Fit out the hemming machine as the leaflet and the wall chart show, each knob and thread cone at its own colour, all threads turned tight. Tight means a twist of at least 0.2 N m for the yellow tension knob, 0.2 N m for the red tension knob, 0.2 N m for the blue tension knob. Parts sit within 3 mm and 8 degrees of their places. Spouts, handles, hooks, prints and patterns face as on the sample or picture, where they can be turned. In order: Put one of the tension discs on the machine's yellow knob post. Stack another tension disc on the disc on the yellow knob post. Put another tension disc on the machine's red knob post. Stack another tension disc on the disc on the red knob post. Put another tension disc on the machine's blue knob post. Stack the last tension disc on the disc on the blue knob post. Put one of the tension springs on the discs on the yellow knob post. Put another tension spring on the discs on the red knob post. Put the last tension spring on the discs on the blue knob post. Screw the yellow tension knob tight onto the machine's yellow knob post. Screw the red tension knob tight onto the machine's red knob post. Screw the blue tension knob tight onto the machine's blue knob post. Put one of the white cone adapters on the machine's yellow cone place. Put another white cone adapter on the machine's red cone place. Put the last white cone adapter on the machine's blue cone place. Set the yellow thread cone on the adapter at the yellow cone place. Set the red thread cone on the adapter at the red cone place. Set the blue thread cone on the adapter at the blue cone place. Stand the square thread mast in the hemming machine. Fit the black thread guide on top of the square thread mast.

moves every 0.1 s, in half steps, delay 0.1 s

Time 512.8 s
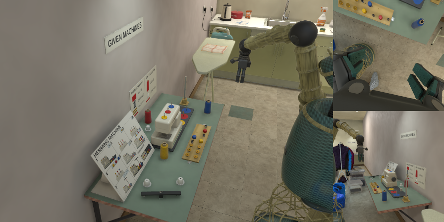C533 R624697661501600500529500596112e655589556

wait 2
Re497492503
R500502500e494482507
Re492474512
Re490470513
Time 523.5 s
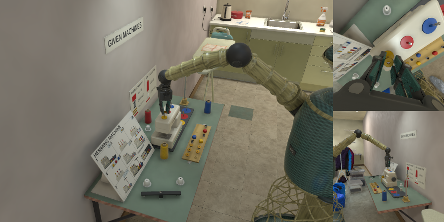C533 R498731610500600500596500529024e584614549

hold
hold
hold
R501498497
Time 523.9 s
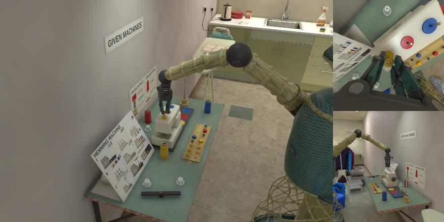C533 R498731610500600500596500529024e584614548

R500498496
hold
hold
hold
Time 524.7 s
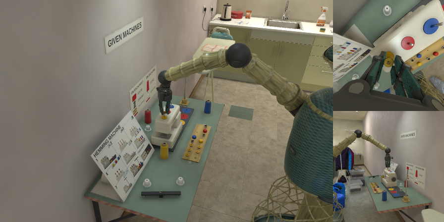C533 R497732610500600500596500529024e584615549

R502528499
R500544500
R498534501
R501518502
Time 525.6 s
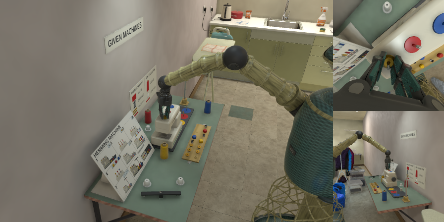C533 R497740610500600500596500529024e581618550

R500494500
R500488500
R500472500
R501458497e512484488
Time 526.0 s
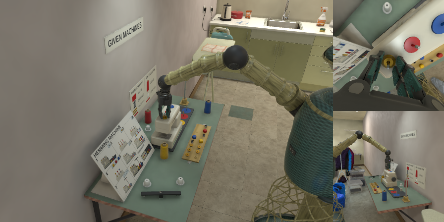C533 R497738610500600500596500529034e582617550

R505454491500498500500
R508460479500492500500
R519476457500484500500
R532496436500476500500
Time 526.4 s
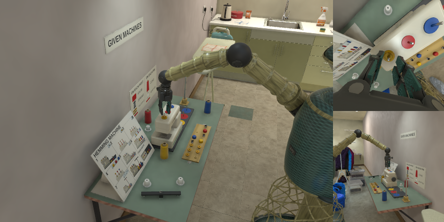C533 R498730607500600500594500533034e586611546

R542520425500470500500
R549540422500466500500
R551560437499466498500e515490474
R552574449499466498500e505498487
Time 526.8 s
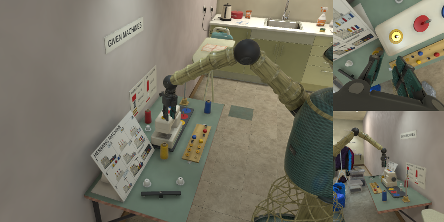C533 R508736591499600500584500554034e592607540

R551584461500466500500
R549586472500466500500
R549588477500466500500
R548590480500466500500
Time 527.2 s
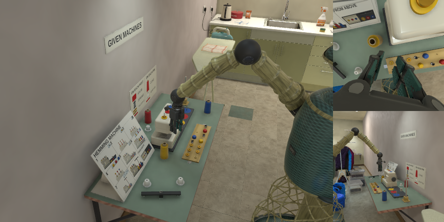C533 R519754584500600500568500574034e590608543

R548590484500466500500
R548590486500466500500
R549588488500470500500
R545582489500476500500
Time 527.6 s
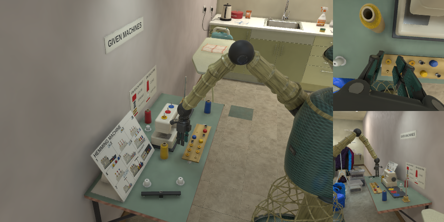C533 R529774580500600500547500589034e584613552

R535564490500484500500
R525544492
R514520496
R506506498
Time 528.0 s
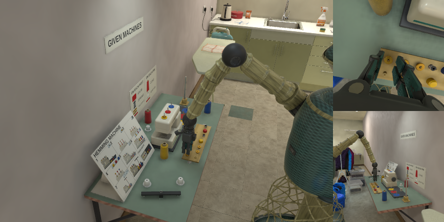C533 R536787578500600500538500593034e580618557

hold
hold
R500516500
R500530500
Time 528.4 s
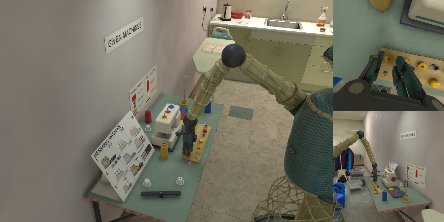C533 R536787578500600500538500593034e579619558

R500528500
R498514501
R500502500500500500500
hold
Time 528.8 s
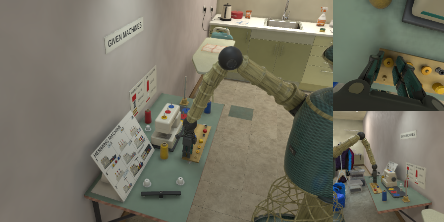C533 R536792578500600500538500593034e577622559

hold
R500500500500500500466
hold
hold
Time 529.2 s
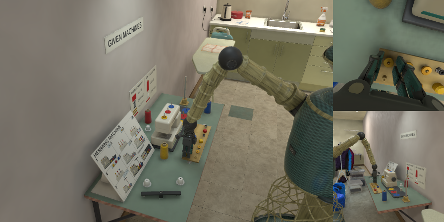C533 R536792578500600500538500593033e577622559

hold
R500496500
R500478500
R499456503
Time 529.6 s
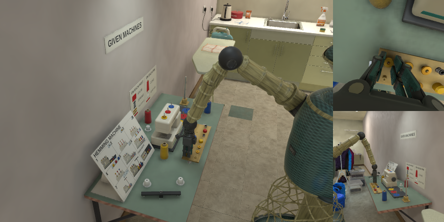C533 R536791578500600500538500593024e578621558

R492430508e534454477
R485412515
R475402524
R470402530
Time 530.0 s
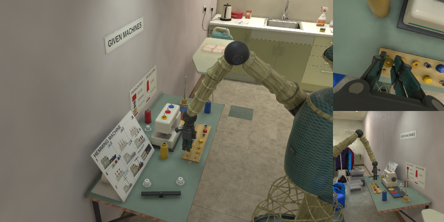C533 R534775581500600500538500593024e587610555

R466406536
R463408535
R459410537
R456410540
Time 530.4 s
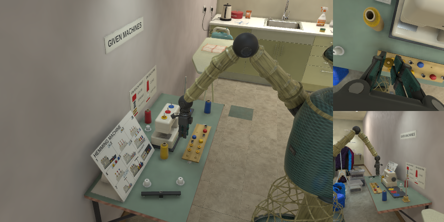C533 R526755588500600500538500593024e594601555

R455416541e516484502
R449418544
R444424546
R438434548
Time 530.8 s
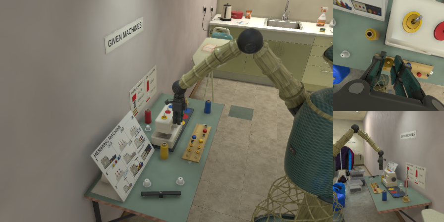C533 R516736598500600500538500592024e596599557

R432458549
R430482545
R442504533
R459516520
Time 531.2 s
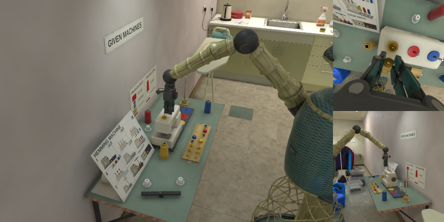C533 R501728608501600500538500593024e590605563

R480514509
hold
hold
hold
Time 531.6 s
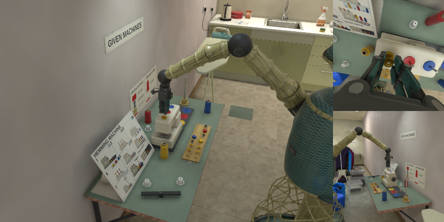C533 R497731610500600500538500593024e588607565

hold
hold
R499504498
R499510498
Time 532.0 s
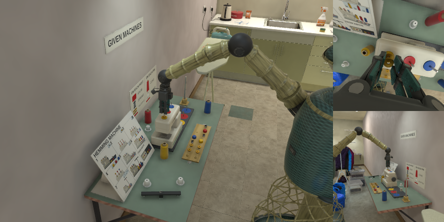C533 R497731610500600500538500592024e588607565

R499514498
R500516500
R502524499
R502536499e486518497
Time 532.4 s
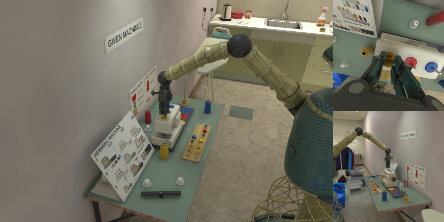C533 R497734610500600500538500593024e587609565

R500530500
R500516500
hold
hold
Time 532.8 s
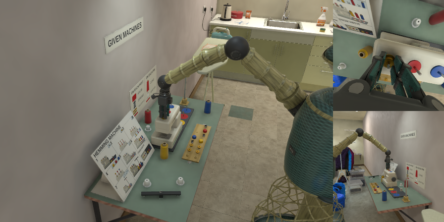C533 R497740610500600500538500592024e585611565

R499500498
hold
R500498500500500500510
hold
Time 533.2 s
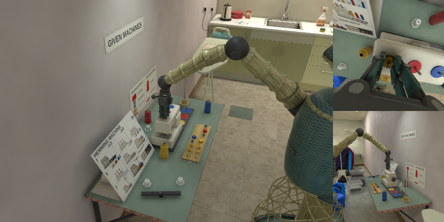C533 R497740610500600500538500592024e585611565

R500496500
R500494500
R502488499
R502472499
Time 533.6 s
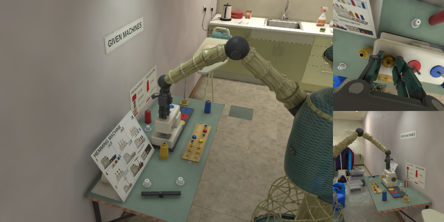C533 R497739610500600500538500592034e585611565

R503456497
R514454492500506500500
R529466486500514500500
R550486474500524500500
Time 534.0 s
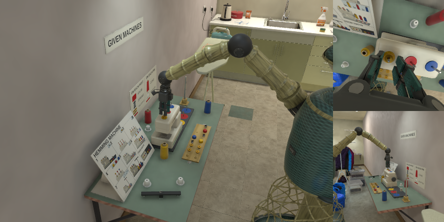C533 R499731609500600500541500591034e590605562

R568504465500532500500
R575524461499536498500
R575540466499538498500e515490448
R566556472500538500500
